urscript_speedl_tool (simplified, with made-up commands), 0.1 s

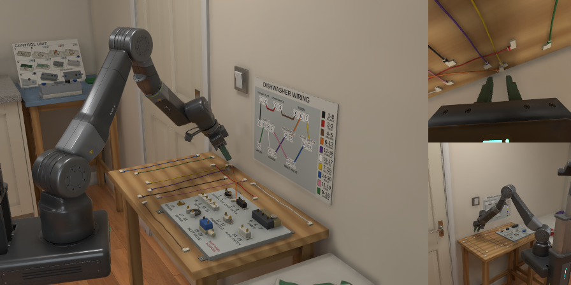R 38 666 1722, 44 87 24, -23 -15 96, 26. Base. Camera 723, 0 34 94, 100 1 0

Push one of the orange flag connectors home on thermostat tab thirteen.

speedl(in_tool([0.013, 0.007, 0.061, 0.00, 0.00, 0.00]), a=5)
rq_move(195)
set_base([0.000, 0.000, 0.00])
